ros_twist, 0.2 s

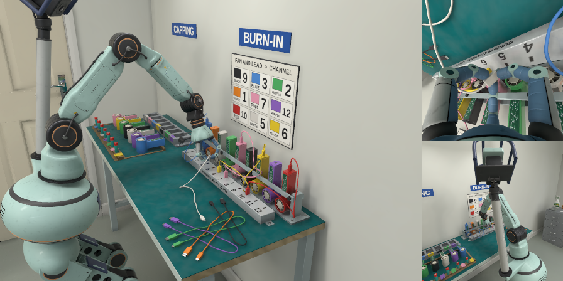R 495 -121 82, 12 -35 -93, 88 47 -6, 16, tips 0 -15 132, 15 8 131, -13 9 132. Base. Camera -139 -1259 683, 46 81 -37, 87 -50 -1

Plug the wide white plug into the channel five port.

twist: {linear: {x: 0.061, y: 0.005, z: -0.105}, angular: {x: 0.00, y: 0.04, z: 0.06}}
gripper: {position: 0.001}
thumb: {thumb_x: 0.000, thumb_y: 0.000, thumb_z: 0.000}
index: {index_x: 0.000, index_y: 0.000, index_z: 0.000}
middle: {middle_x: 0.000, middle_y: 0.000, middle_z: 0.000}
cmd_vel: {linear: {x: 0.000, y: 0.000}, angular: {z: 0.00}}
